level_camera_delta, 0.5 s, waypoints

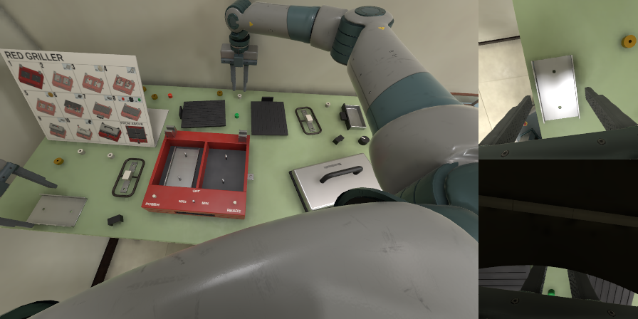R 2 533 645, 0 100 0, 100 0 -9, 33. L -572 524 145, 0 100 0, 8 0 100, 102. Base. Camera 589, 0 87 49, 100 0 0

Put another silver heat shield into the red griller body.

R500500500 L501551497500499500500 B500500500
